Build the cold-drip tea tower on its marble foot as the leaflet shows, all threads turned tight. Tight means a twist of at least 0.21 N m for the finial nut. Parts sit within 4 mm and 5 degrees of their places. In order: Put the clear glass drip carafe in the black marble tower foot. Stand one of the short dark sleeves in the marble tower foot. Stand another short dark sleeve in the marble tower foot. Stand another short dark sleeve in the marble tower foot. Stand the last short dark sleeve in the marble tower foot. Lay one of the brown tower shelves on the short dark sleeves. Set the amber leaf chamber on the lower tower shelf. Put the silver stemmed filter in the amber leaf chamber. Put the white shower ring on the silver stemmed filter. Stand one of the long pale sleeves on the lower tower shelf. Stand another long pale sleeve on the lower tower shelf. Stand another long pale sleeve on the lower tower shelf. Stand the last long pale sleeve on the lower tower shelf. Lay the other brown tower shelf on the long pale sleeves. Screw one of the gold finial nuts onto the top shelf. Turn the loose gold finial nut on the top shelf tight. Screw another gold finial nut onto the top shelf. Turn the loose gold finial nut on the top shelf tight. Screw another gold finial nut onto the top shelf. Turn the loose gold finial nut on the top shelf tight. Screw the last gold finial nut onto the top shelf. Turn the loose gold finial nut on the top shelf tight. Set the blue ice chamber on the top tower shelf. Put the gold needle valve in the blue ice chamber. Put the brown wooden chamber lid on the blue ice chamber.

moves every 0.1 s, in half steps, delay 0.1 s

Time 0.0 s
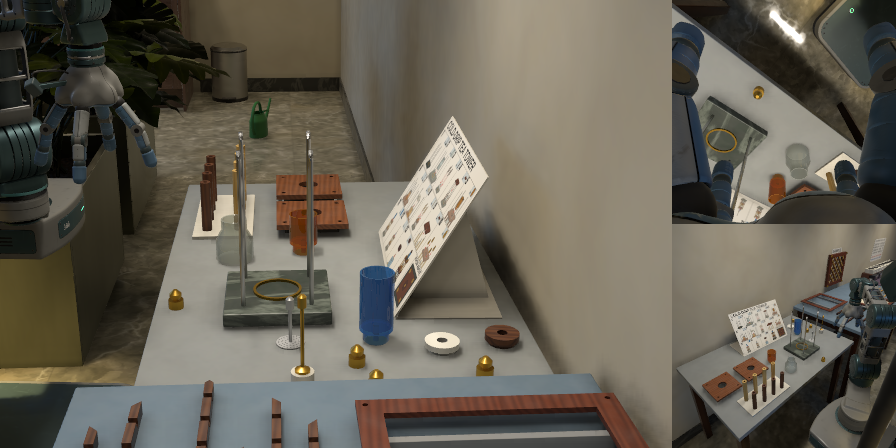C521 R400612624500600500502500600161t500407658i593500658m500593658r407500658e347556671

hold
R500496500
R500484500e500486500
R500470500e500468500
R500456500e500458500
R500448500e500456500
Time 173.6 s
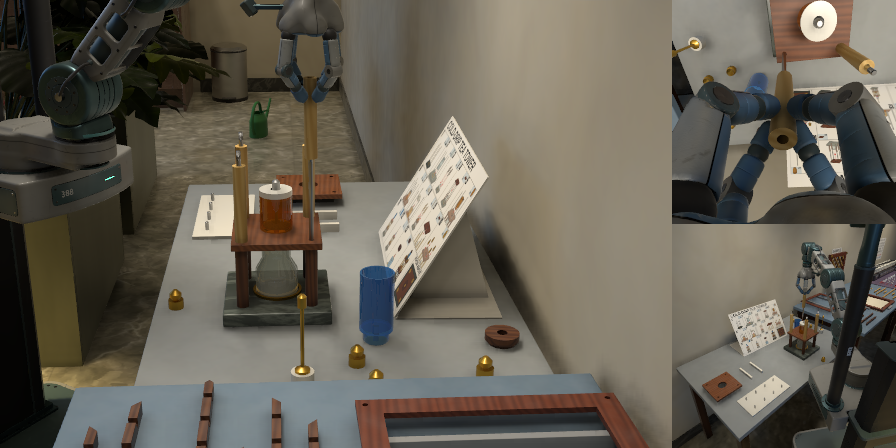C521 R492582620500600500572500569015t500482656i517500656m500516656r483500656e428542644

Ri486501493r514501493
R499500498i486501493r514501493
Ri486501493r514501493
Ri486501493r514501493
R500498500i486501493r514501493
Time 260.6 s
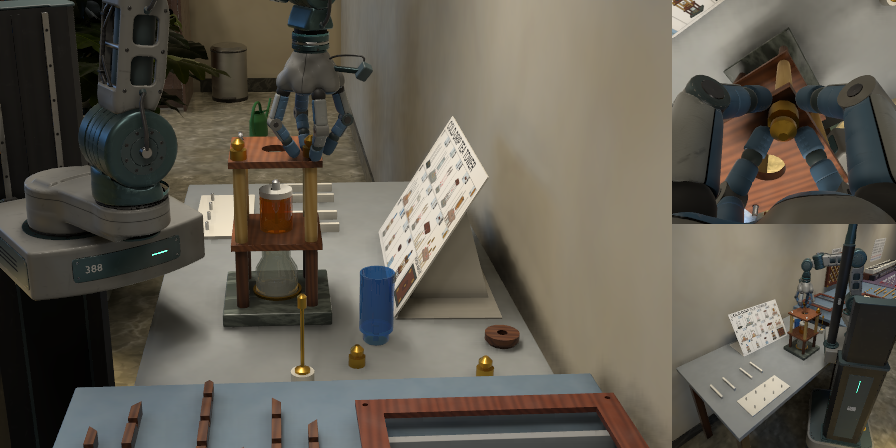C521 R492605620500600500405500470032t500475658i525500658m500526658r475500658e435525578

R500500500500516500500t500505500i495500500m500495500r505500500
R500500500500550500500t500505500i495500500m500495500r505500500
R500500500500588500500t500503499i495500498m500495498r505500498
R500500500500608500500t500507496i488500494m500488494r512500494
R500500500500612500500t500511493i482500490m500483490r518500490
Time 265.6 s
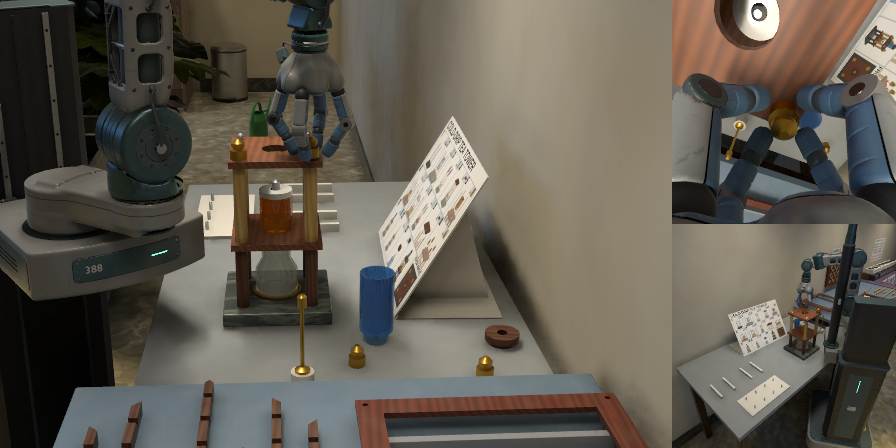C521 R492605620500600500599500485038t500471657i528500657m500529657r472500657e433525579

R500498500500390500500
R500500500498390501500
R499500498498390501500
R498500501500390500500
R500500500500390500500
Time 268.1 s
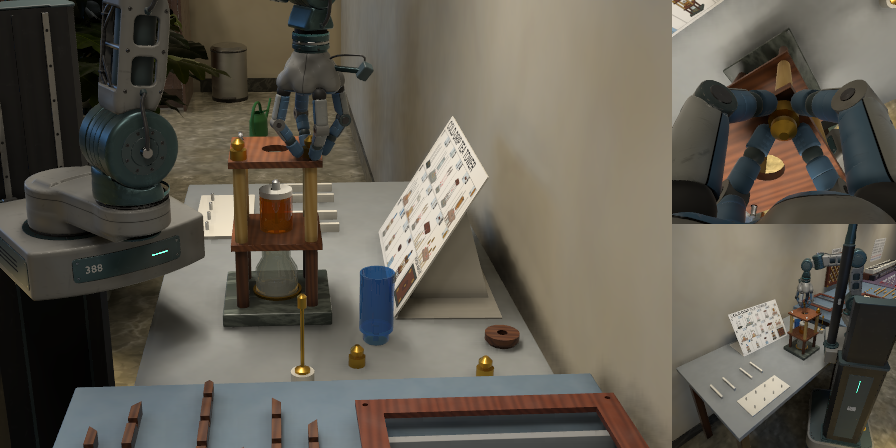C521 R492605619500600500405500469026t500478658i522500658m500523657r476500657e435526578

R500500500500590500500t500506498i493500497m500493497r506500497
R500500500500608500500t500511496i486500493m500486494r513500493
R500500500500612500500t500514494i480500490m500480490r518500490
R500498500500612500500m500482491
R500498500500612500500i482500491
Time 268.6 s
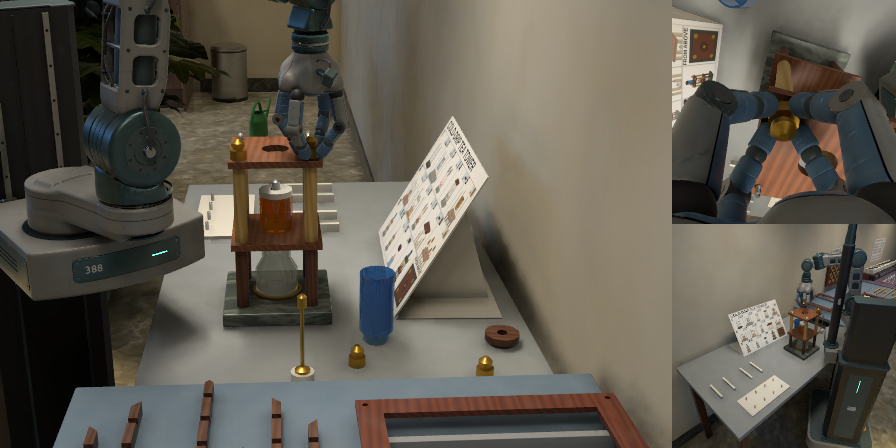C521 R492605619500600500414500552021t500480656i519500656m500520656r479500657e434525578

R500498500500612500500i483500491
R500498500500612500500
R500498500500612500500
R500498500500614500500
R500498500500614500500
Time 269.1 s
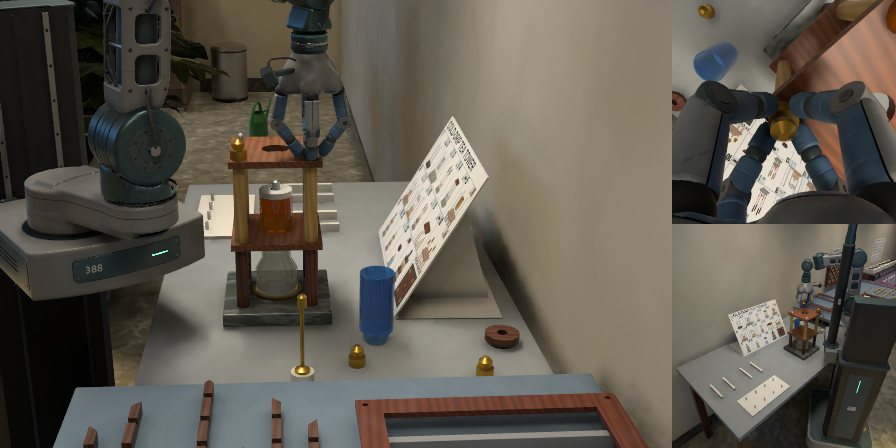C521 R491605620500600500501500600021t500480656i519500656m500520656r480500656e434525578

R502498499500612500500
R502498499500612500500
R502498499501612502500e503500498
R501498497501612502500
R499498498500614500500
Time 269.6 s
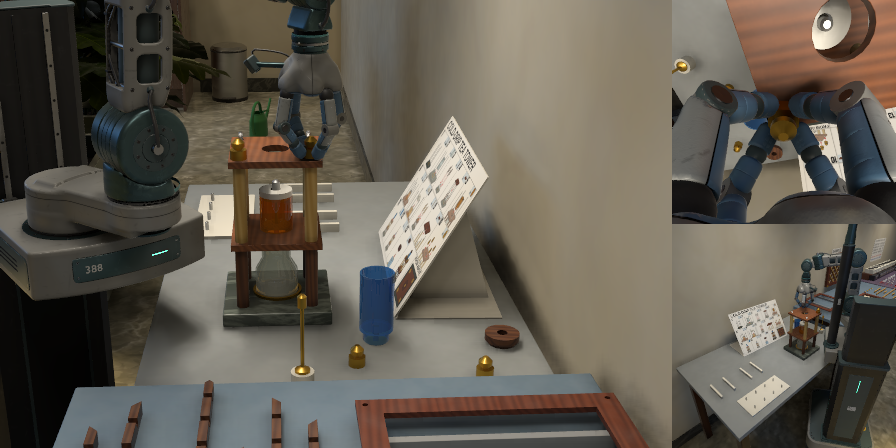C521 R492605620500600500587500550021t500480656i519500656m500520656r480500656e434525579

R499498498500614500500
R499498498500612500500
R499498498500612500500
R499498498500612500500
R499498498500612500500
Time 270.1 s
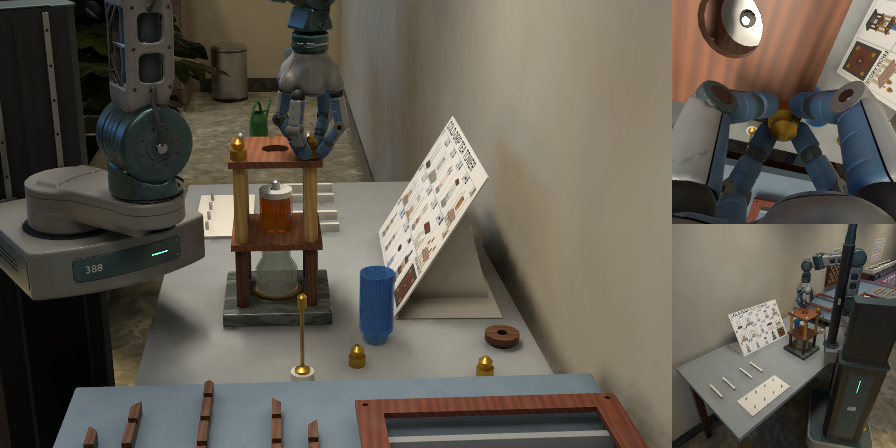C521 R492606620500600500587500450021t500480656i519500656m500520656r480500656e433525580

R499498498500612500500
R499498498500614500500
R499498498500614500500
R499498498500612500500e501500502
R499498498500612500500r516500492
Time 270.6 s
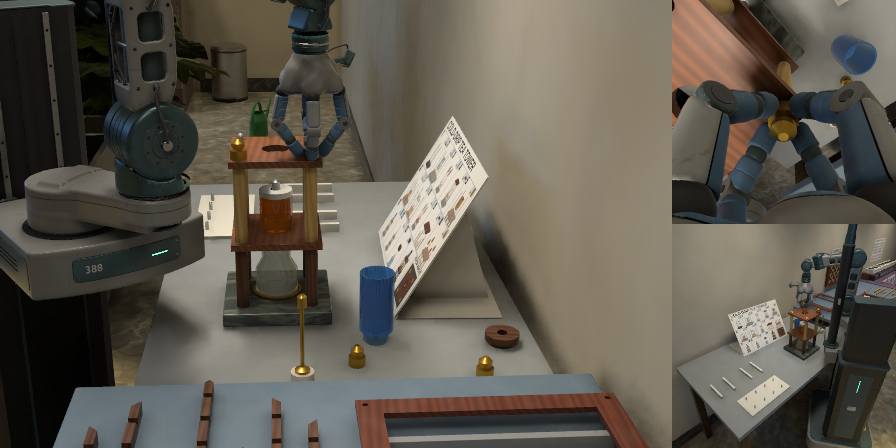C521 R492606620500600500501500400021t500480656i519500656m500520656r480500656e432525581

R499498498500612500500
R500498500500606500500
R500498500500566500500
R500498500500524500500
Rt500510495i486500493m499485493r513500494
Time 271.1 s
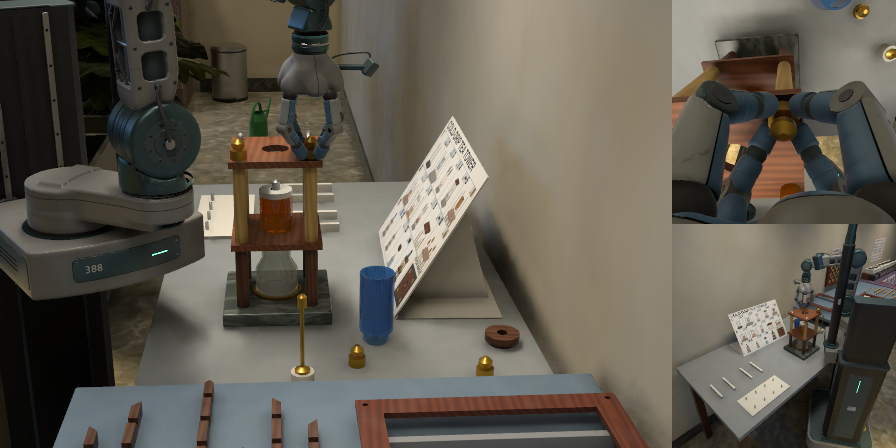C521 R492606619500600500428500431021t500480656i519500656m500520656r480500657e432525582

Rt500508496i488500494m499488494r510500495
Rm499488494
Rm499488494
Rm499488494
R500496500
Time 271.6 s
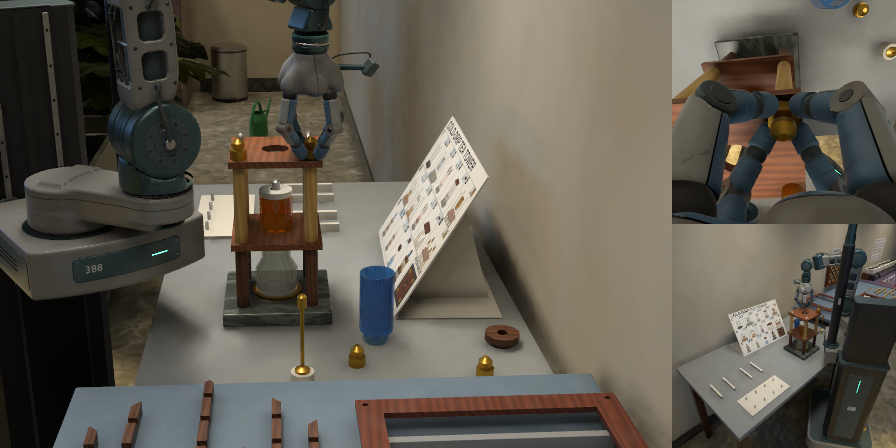C521 R492606619500600500428500431021t500480656i519500656m500520656r479500657e432525582

hold
hold
R498496501500498500500t500504498i494500497m499494497r505500497
R498496501500494500500t500499500i499500500m500499500r501500500
R500496500500482500500t500498500i502500500m500502500r498500500
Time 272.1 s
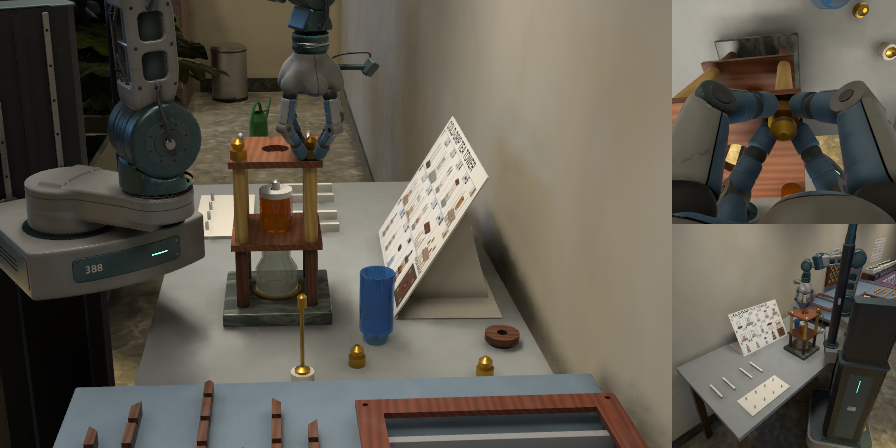C521 R492606620500600500429500430022t500480657i520500657m500520657r479500657e432525582

R500496500500464500500t500496500i504500500m500504500r496500500
R500498500500434500500t500494500i507500500m500506500r494500500
R499500498500406500500i507500500m500506500r494500500
R499500498500392500500t500496501
R500498500500390500500
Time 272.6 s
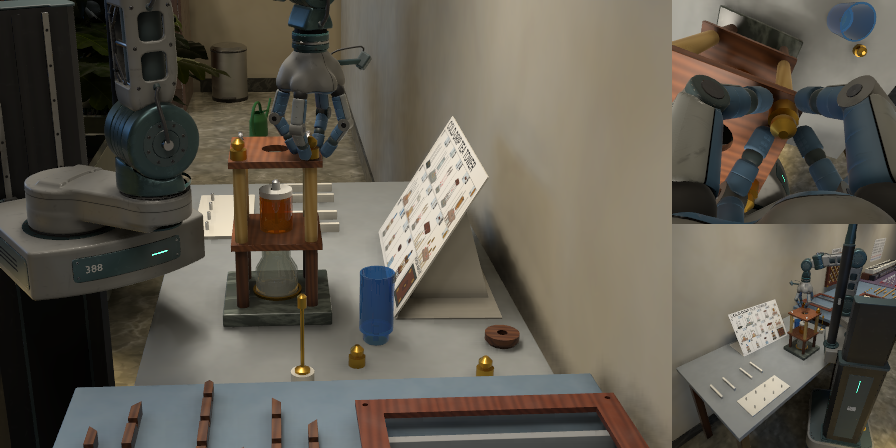C521 R492605619500600500478500403035t500473657i527500657m500527657r473500657e432525581

R500500500500390500500
R500500500500390500500
R500500500500390500500
R498500501500388500500
R500500500501388502500
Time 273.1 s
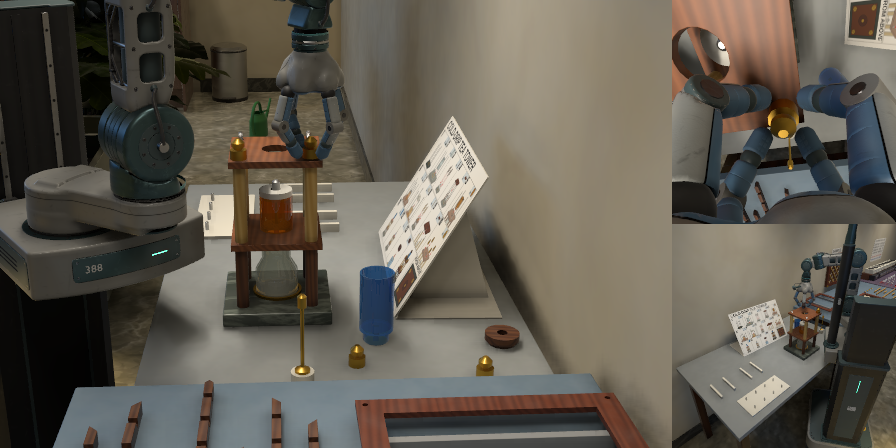C521 R492605620500600500579500438038t500472658i529500657m500528657r471500657e433525580

R499500498501390502500
R500500500500390500500
R500500500500390500500
R500500500500390500500
R499500498500390500500
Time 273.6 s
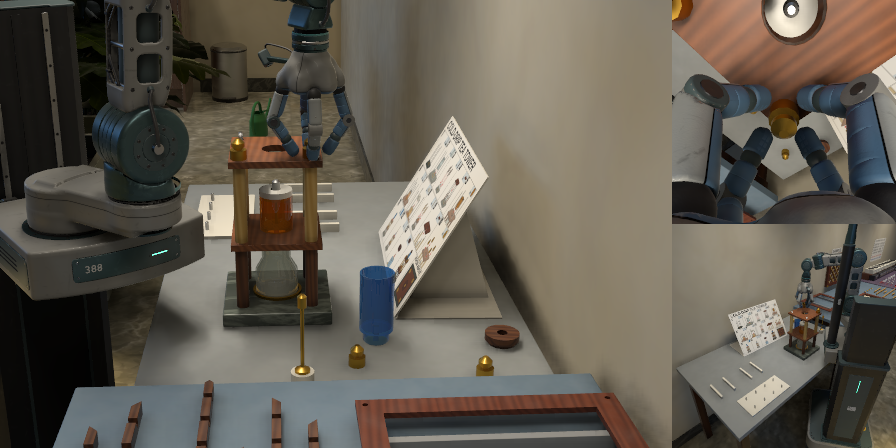C521 R492605620500600500597500525038t500472658i529500657m500528657r471500657e434525579

R500498500500390500500
R500498500500390500500
R500500500500390500500
R498500501500390500500
R500500500500390500500
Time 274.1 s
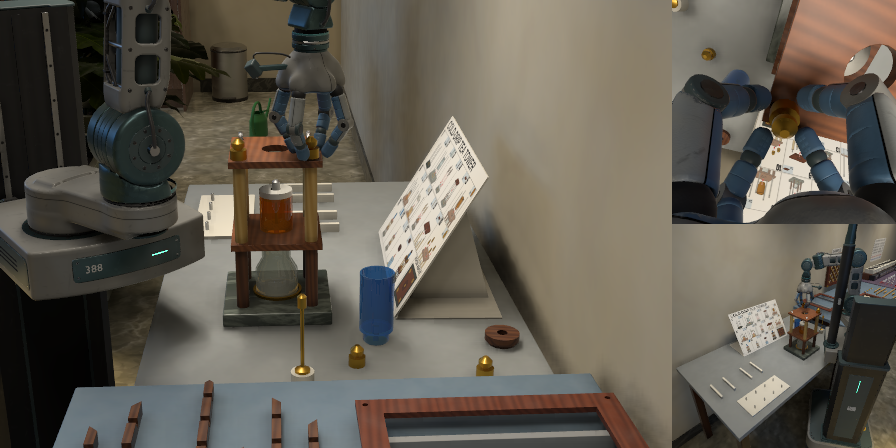C521 R492605620500600500519500598038t500472658i529500657m500528657r471500657e434525578

R500500500500390500500
R500500500500390500500
R500500500500390500500
R499500498500390500500
R499500498502390499500
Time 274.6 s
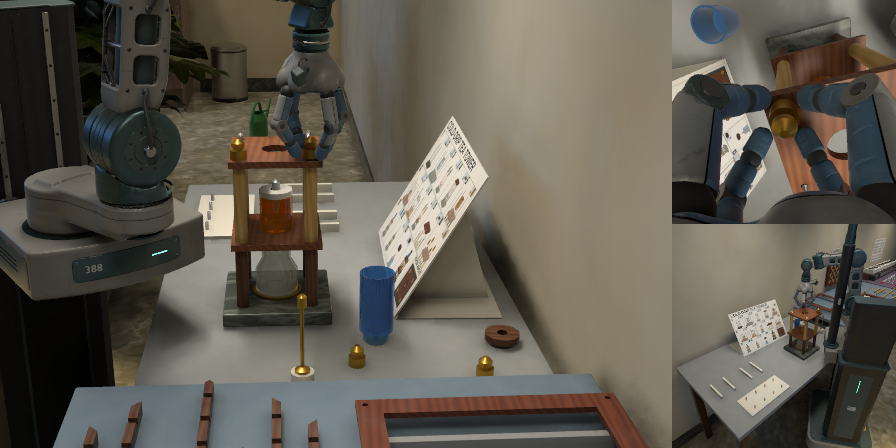C521 R492605620499600500434500575038t500472658i529500657m500528657r471500657e435525578

R500500500502390499500
R500498500500390500500
R500498500499390498500
R498500501500398500500
R498500501500436500500
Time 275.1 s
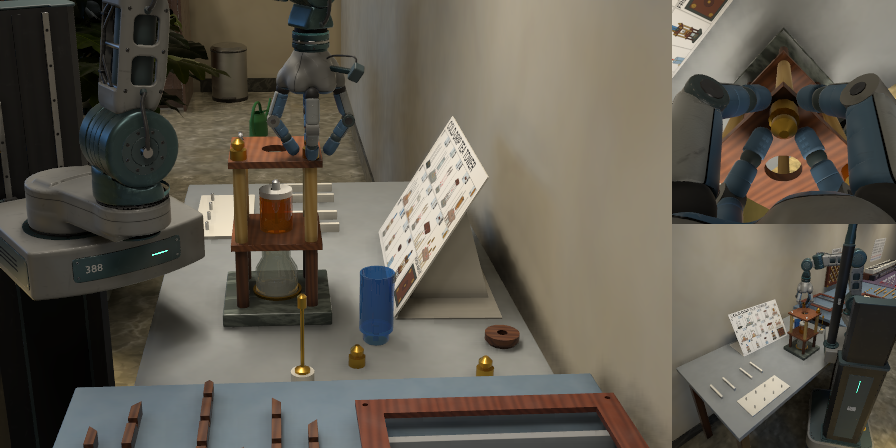C521 R492605619500600500401500483038t500472658i529500657m500528657r471500657e435525578

R500500500500476500500
hold
hold
hold
hold
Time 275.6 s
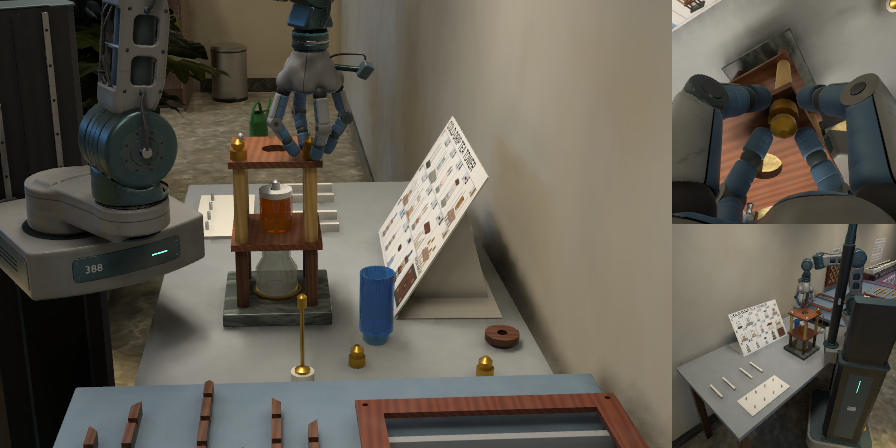C521 R492605620500600500406500465038t500472658i529500657m500528657r471500657e435525578

R500502500
hold
hold
hold
R500500500500504500500t500505500i490500501m500491501r510500501
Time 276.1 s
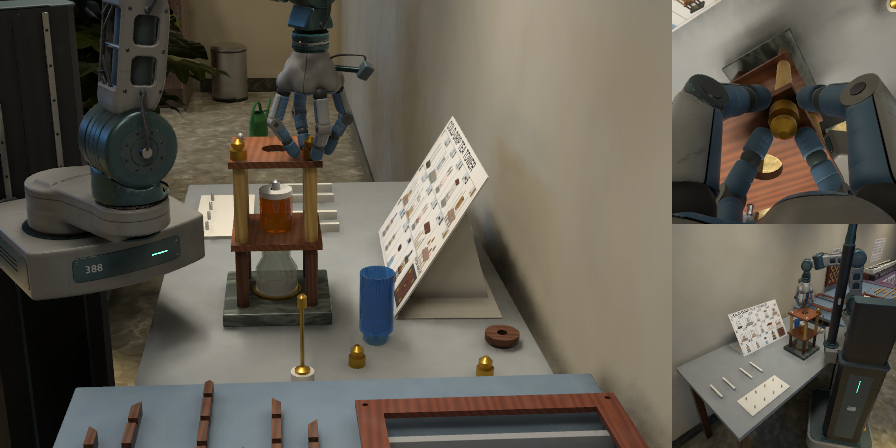C521 R492605620500600500406500465038t500472658i529500657m500528657r471500657e435525578

R500500500500506500500
R500500500500508500500t500505500i496500500m500496500r504500500
R499500498500516500500t500505500i496500500m500496500r501500500
R500500500500550500500t500502499i495500498m500495498r505500498
R500500500500588500500t500505497i489500495m500489495r512500495
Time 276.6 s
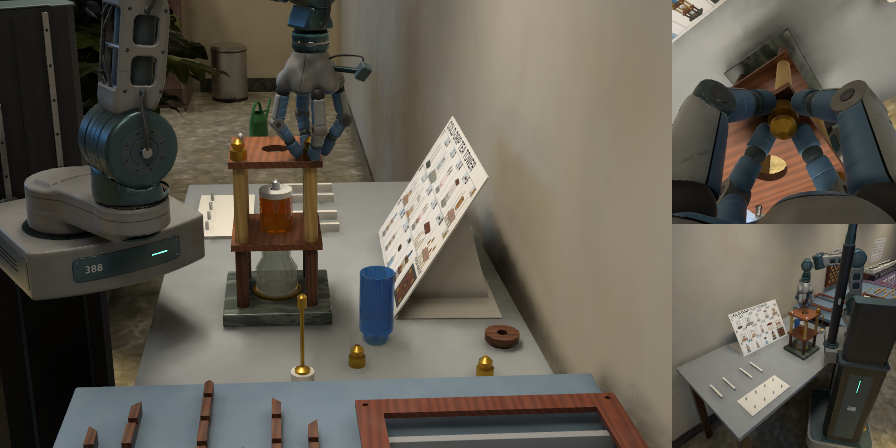C521 R492605619500600500403500476025t500478658i521500658m500522658r477500658e435525578

R500500500500608500500t500509495i484500492m500484492r518500492
R500500500500612500500t500511494i480500489m500481489r521500489
R500498500500612500500t500510495i481500490m500481490r520500490
R500498500500612500500
R502498499500612500500
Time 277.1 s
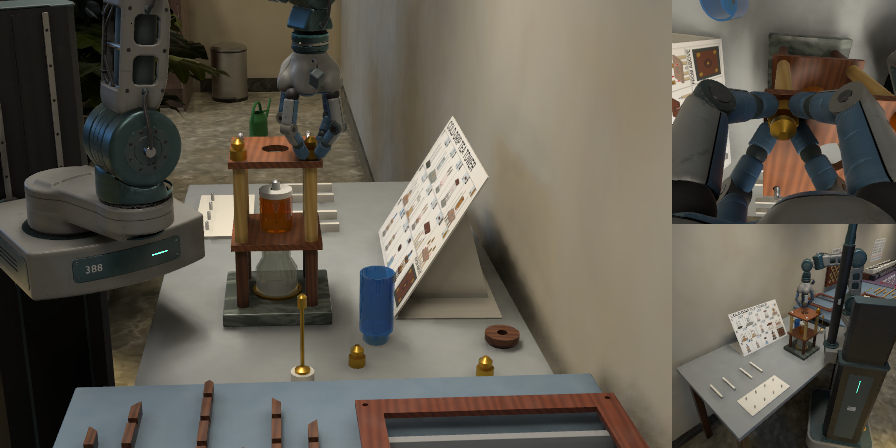C521 R491605620500600500427500568021t500480656i519500657m500519657r480500657e434525578

R502498499500612500500
R502498499498614501500
R502498499498614501500
R501498497500612500500
R499498498500612500500
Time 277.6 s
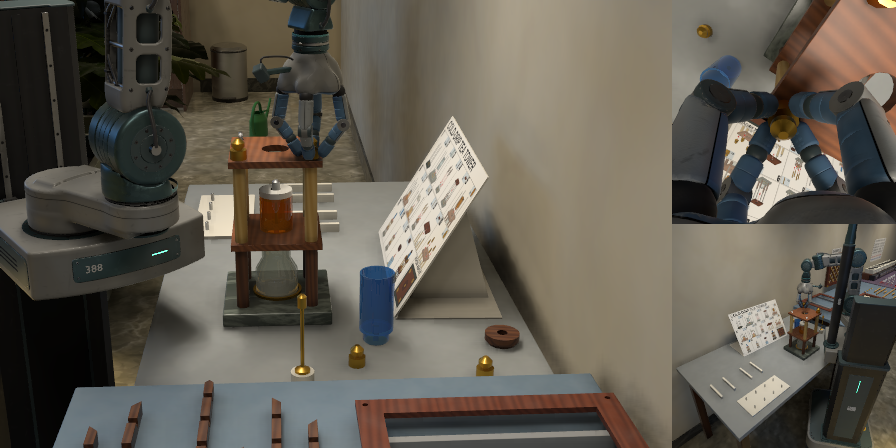C521 R492605620500600500522500598021t500480656i519500657m500519657r480500657e434525579

R499498498500612500500
R499498498500612500500e502502496
R499498498500612500500
R499498498500612500500
R499498498501612502500
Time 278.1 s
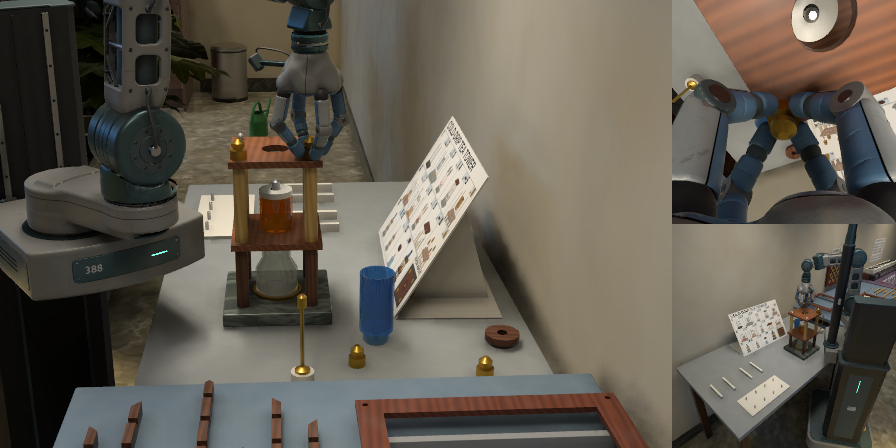C521 R492605620501600500595499531021t500480656i519500657m500519657r480500657e434525578

R499498498500612500500
R499498498500612500500
R499498498500614500500
R499498498500612500500
R499498498500612500500
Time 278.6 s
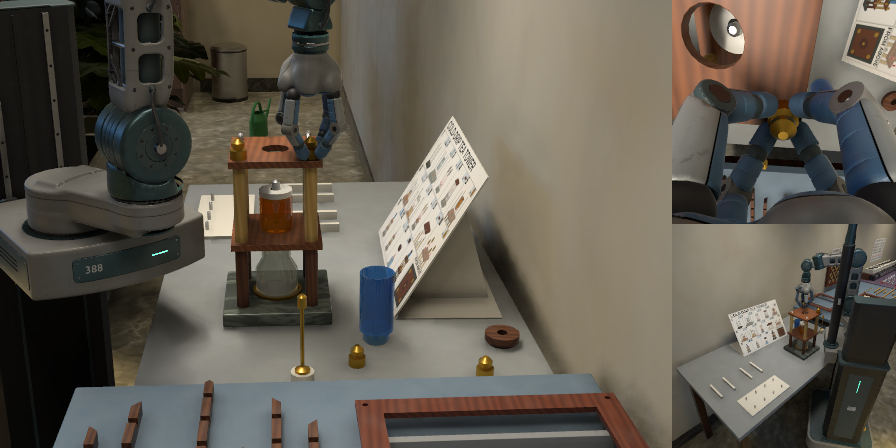C521 R492606620500600500575500434021t500480656i519500657m500519657r480500657e434525579

R499498498500612500500
R499498498500612500500
R500498500500612500500
R500498500500612500500
R498498501500612500500t500509496i481499490r520499489
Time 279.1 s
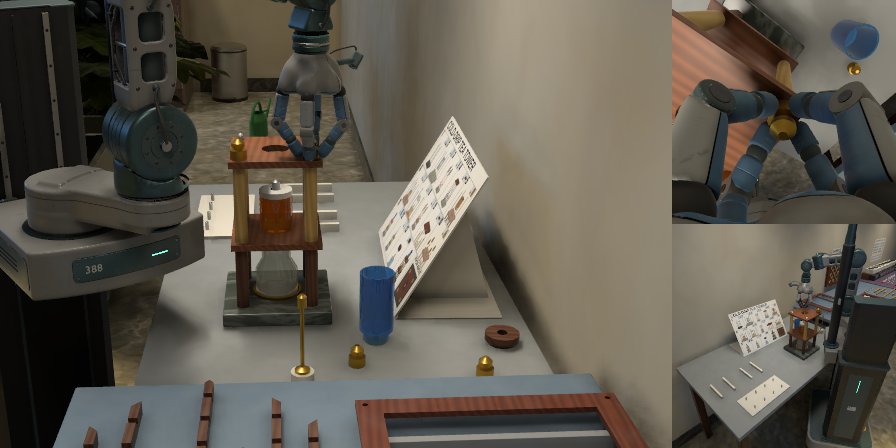C521 R492606619500600500471500404021t500480656i519500657m500519657r480500657e433525581

R500498500499606498500
R500498500499566498500
R500498500500524500500
hold
hold
